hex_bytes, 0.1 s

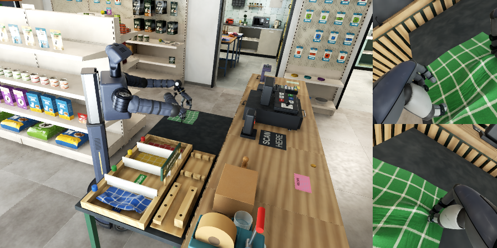R 17 910 1731, 8 98 17, 93 -2 -37, 0, tips 15 42 126, 17 55 127, 7 44 64, -10 41 57, -21 41 52. L 47 891 1897, -5 98 -17, -94 1 33, 32, tips 15 -15 124, 15 -79 125, 7 -43 74, -10 -40 66, -21 -39 59. Base. Camera 929, 3 49 87, 100 -5 0

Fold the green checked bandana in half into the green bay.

80F7F87C2800800800FF880080080080080080080080080080180C7FB8008008008097F07EB800800800AB2800800800800800800800800800800800800800800800800800800
